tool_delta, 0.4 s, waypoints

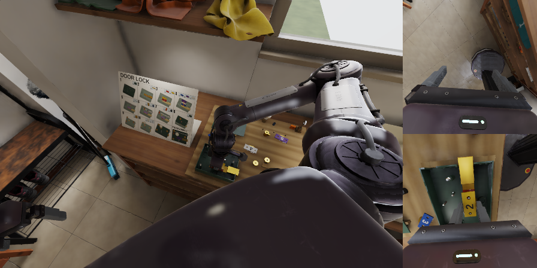R 74 639 273, 0 100 0, -34 0 -94, 31. L -408 434 13, 0 100 0, 86 0 50, 110. Base. Head -30 56. Camera 698, 0 83 56, 100 0 0

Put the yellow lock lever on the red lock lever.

R500501509500500500489 L500500500 B500500500 E500500
